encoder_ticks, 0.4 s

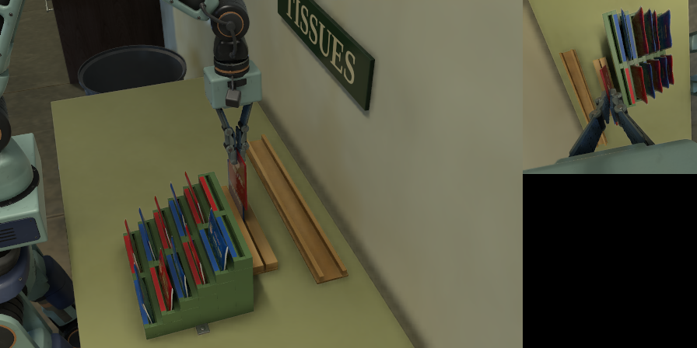R joints -5 20 -16 106 4 54 78, 483 -76 260, 0 -4 -100, -100 0 0, 3. Torso joints 432. Base. Camera 218 -1031 971, 25 75 -61, 95 -32 -1
1988,2275,1865,3257,2092,2662,2933,3,432,0,0,2048

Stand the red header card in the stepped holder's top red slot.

1902,2185,1858,3335,2002,2679,3058,0,432,0,0,2048
